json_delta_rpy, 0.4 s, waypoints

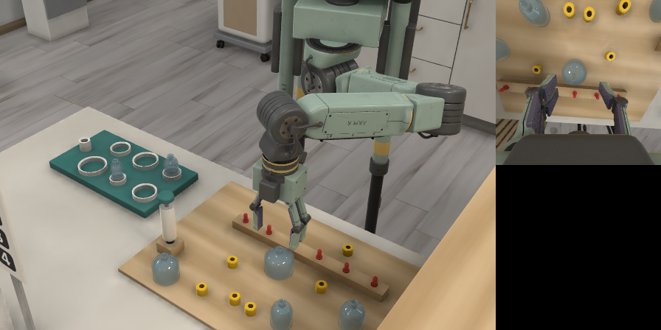R 717 -5 108, -1 0 -100, -26 -97 0, 72. Camera 1576 190 883, -78 -23 -58, -28 96 0

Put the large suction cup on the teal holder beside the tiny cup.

{"arm": {"position": {"x": 6.6, "y": 8.4, "z": -12.6}, "rotation": {"roll": 0.2, "pitch": -0.3, "yaw": 0.0}}}
